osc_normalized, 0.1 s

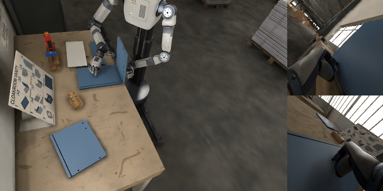R 575 -93 876, 37 7 -93, 91 16 38, 0, tips 21 44 80, 17 50 125, 6 44 75, -10 41 66, -23 39 60. L 432 73 869, 91 -39 9, -35 -88 -31, 0, tips 21 -44 80, 17 -50 125, 6 -44 75, -10 -40 66, -22 -39 60. Base. Camera 1385 538 1888, -63 -16 -76, -43 89 16

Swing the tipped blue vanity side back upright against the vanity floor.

[-0.001, -0.001, -0.002, 0.000, 0.000, 0.000, 1.00, 0.000, 0.000, 0.000, 0.000, 0.000, 0.000, 0.000, 0.000, 0.000, 0.000, 0.000, 0.000, 0.000, 0.000, 0.000, 0.002, -0.001, 0.002, 0.000, 0.000, 0.000, 1.00, 0.000, 0.000, 0.000, 0.000, 0.000, 0.000, 0.000, 0.000, 0.000, 0.000, 0.000, 0.000, 0.000, 0.000, 0.000, 0.000, 0.000, 0.000]
